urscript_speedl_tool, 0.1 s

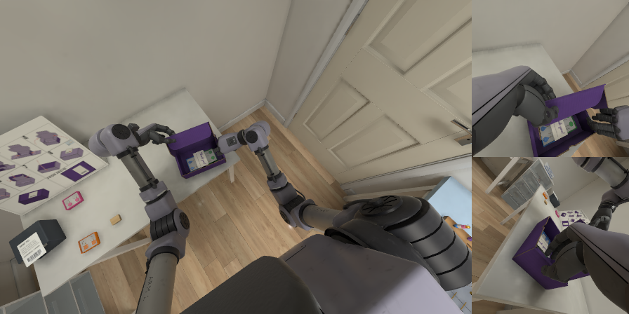R -63 703 268, -36 91 21, -86 -24 -45, 21, tips 15 29 124, 22 65 125, 5 65 125, -12 42 59, -27 39 53. L -258 593 278, 76 65 -5, 27 -38 -89, 15, tips 16 -33 121, 22 -61 123, 5 -66 123, -11 -40 63, -27 -38 57. Base. Camera 1583, 0 95 32, 100 0 0

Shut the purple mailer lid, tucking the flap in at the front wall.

speedl(in_tool([-0.002, -0.050, -0.150, 0.00, 0.00, 0.00]), a=5) # right
rq_move(176) # right
set_thumb([0.000, 0.000, 0.000]) # right
set_index([-0.004, -0.010, 0.001]) # right
set_middle([0.000, 0.000, 0.000]) # right
set_ring([0.001, 0.010, 0.004]) # right
set_little([-0.008, 0.001, 0.011]) # right
speedl(in_tool([-0.012, -0.006, 0.003, 0.00, 0.00, 0.00]), a=5) # left
rq_move(255) # left
set_thumb([-0.006, 0.029, 0.023]) # left
set_index([0.000, 0.000, 0.000]) # left
set_middle([0.000, 0.000, 0.000]) # left
set_ring([0.000, 0.000, 0.000]) # left
set_little([-0.001, 0.000, -0.016]) # left
set_base([0.000, 0.000, 0.00])
